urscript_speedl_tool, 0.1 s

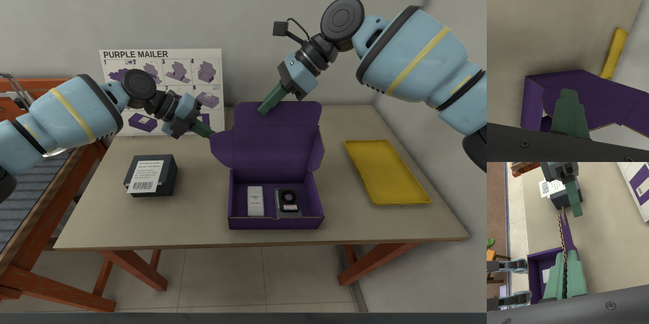R 47 282 417, -64 76 -9, -1 11 99, 2. L -84 387 435, 75 67 0, 67 -75 0, 0. Base. Head 0 49. Camera 553, 0 75 66, 100 0 0

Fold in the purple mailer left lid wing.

speedl(in_tool([-0.004, 0.001, 0.004, 0.00, 0.00, 0.00]), a=5) # right
rq_move(255) # right
speedl(in_tool([-0.129, 0.018, -0.005, 0.00, 0.13, 0.01]), a=5) # left
rq_move(255) # left
set_base([0.000, 0.000, 0.00])
set_head([0.00, 0.00])
